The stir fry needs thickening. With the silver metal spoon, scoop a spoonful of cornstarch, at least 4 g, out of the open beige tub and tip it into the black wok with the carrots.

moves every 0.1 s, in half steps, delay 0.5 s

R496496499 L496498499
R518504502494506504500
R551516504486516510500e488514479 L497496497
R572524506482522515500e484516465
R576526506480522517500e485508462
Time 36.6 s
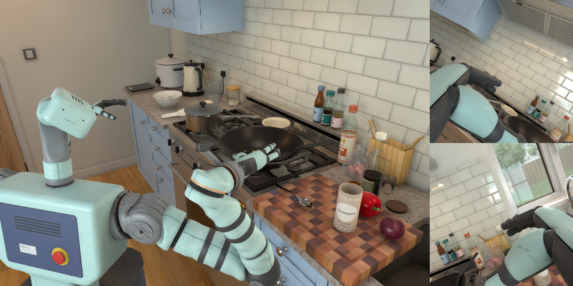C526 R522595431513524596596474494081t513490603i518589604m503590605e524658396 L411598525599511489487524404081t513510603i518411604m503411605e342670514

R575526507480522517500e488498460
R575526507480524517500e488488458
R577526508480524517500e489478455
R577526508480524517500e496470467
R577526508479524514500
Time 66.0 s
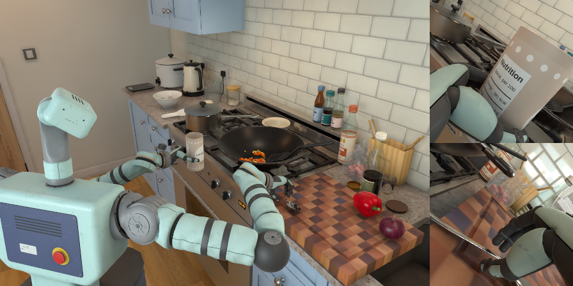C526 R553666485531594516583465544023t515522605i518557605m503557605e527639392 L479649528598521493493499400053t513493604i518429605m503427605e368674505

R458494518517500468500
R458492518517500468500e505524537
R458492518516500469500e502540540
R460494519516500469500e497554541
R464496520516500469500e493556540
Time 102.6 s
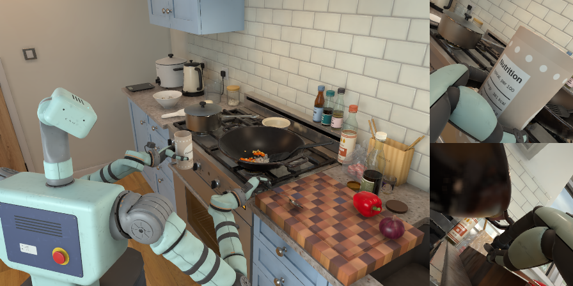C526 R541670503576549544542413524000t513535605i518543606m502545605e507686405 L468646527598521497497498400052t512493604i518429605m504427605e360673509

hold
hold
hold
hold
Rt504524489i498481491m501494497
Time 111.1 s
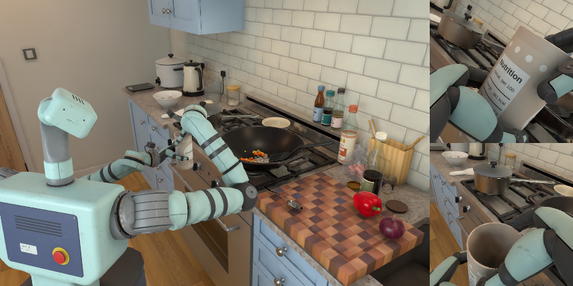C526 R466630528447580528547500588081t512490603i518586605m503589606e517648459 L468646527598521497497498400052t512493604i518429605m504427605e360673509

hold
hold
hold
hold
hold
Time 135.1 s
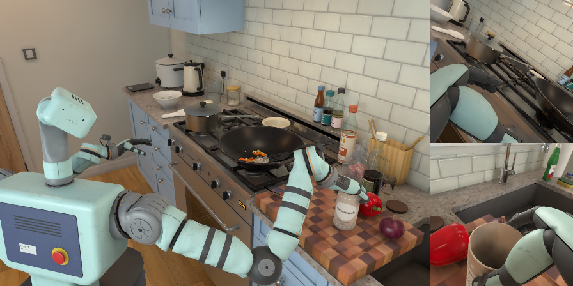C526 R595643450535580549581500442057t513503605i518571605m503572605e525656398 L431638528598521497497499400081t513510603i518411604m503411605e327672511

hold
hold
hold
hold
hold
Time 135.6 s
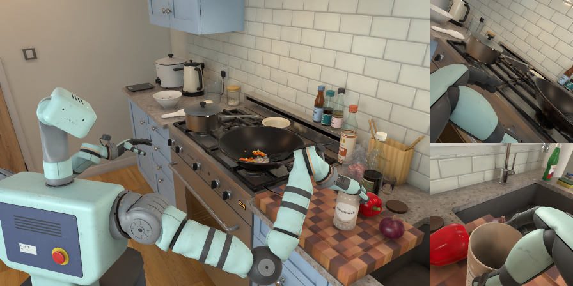C526 R595643450535580549581500442057t513503605i518571605m503572605e525656398 L431638528598521497497499400081t513510603i518411604m503411605e327672511

hold
hold
hold
hold
hold
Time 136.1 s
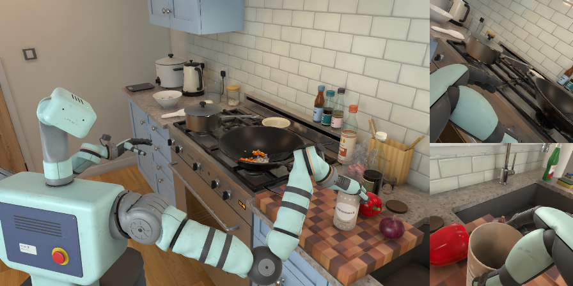C526 R595643450535580549581500442057t513503605i518571605m503572605e525656398 L431638528598521497497499400081t513510603i518411604m503411605e327672511

hold
hold
hold
hold
hold
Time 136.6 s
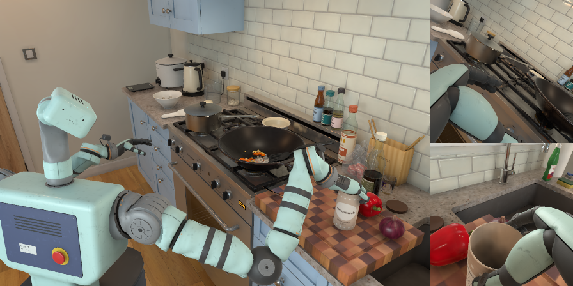C526 R595643450535580549581500442057t513503605i518571605m503572605e525656398 L431638528598521497497499400081t513510603i518411604m503411605e327672511

hold
hold
hold
hold
hold
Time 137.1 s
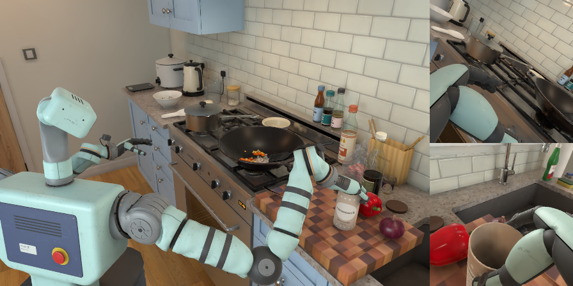C526 R595643450535580549581500442057t513503605i518571605m503572605e525656398 L431638528598521497497499400081t513510603i518411604m503411605e327672511

hold
hold
hold
hold
hold
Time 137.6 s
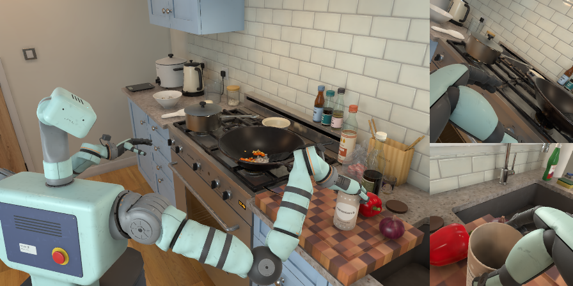C526 R595643450535580549581500442057t513503605i518571605m503572605e525656398 L431638528598521497497499400081t513510603i518411604m503411605e327672511

hold
hold
hold
hold
hold
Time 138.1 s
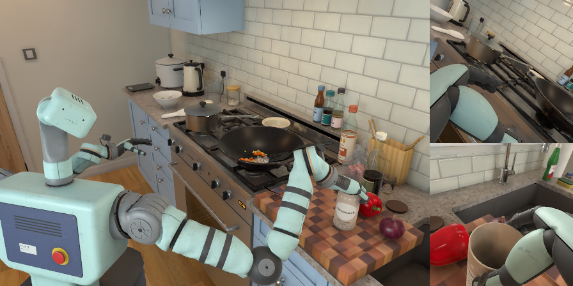C526 R595643450535580549581500442057t513503605i518571605m503572605e525656398 L431638528598521497497499400081t513510603i518411604m503411605e327672511

hold
hold
hold
hold
hold
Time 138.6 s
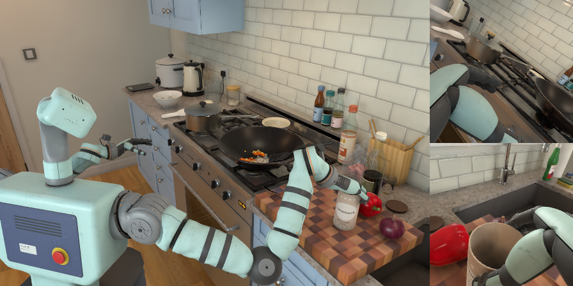C526 R595643450535580549581500442057t513503605i518571605m503572605e525656398 L431638528598521497497499400081t513510603i518411604m503411605e327672511

hold
hold
hold
hold
hold
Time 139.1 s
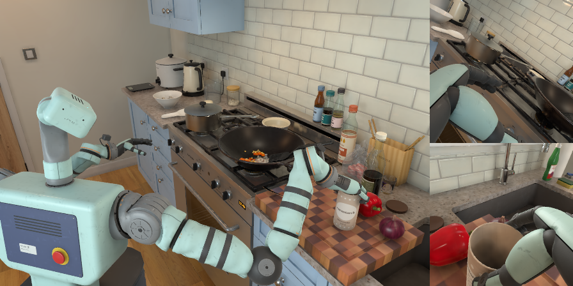C526 R595643450535580549581500442057t513503605i518571605m503572605e525656398 L431638528598521497497499400081t513510603i518411604m503411605e327672511

hold
hold
hold
hold
hold
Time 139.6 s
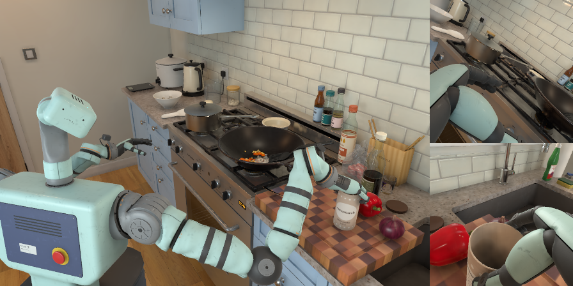C526 R595643450535580549581500442057t513503605i518571605m503572605e525656398 L431638528598521497497499400081t513510603i518411604m503411605e327672511

hold
hold
hold
hold
hold
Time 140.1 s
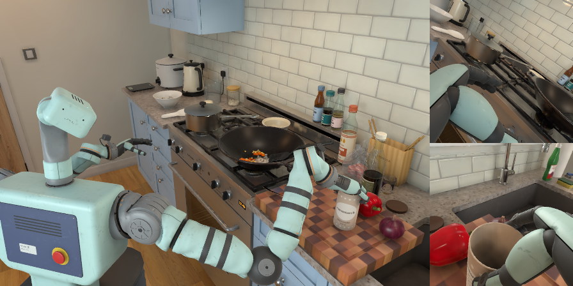C526 R595643450535580549581500442057t513503605i518571605m503572605e525656398 L431638528598521497497499400081t513510603i518411604m503411605e327672511

hold
hold
hold
hold
hold
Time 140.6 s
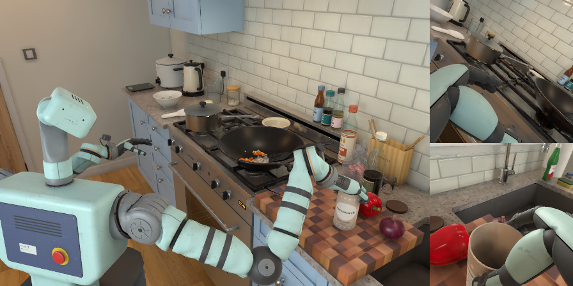C526 R595643450535580549581500442057t513503605i518571605m503572605e525656398 L431638528598521497497499400081t513510603i518411604m503411605e327672511

hold
R499496502497500501500
R503496505494500504500
R504496506492500504500
R503496505492500504500
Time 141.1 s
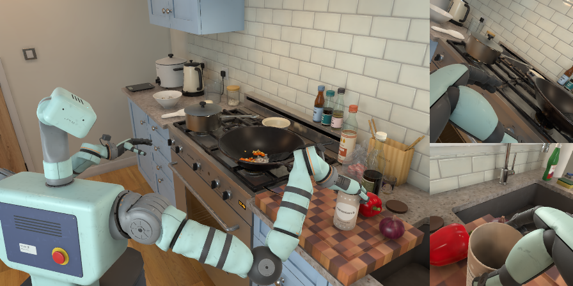C526 R595643450535580549581500442057t513503605i518571605m503572605e525656398 L431638528598521497497499400081t513510603i518411604m503411605e327672511

R499494504
hold
hold
R497496497
hold
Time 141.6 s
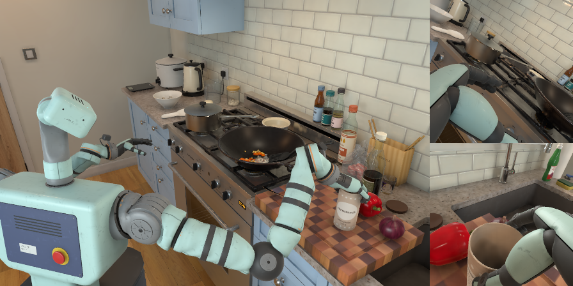C526 R596643451533583545581500442057t513503605i518571605m503572605e526654399 L431638528598521497497499400081t513510603i518411604m503411605e327672511

hold
hold
Rt500509501i500494500m500498500
Rt500501500i500499500m500499500
Rt500499500i500501500m500501500
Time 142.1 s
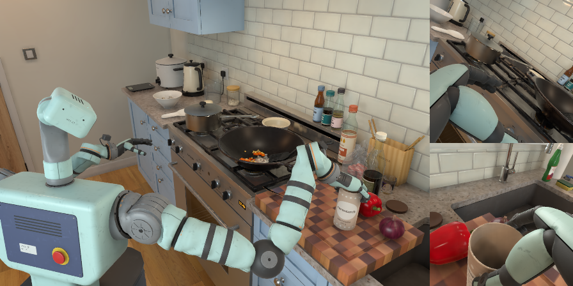C526 R596643452532584544581500442057t513503605i518571605m503572605e526653400 L431638528598521497497499400081t513510603i518411604m503411605e327672511

Rt500499500i500502500m500502500
Rt500499500i500502500m500503500
Rt500498500i500503500m500503500
Rt500493500i500510500m500509500
Rt500490499i500512500m500514500
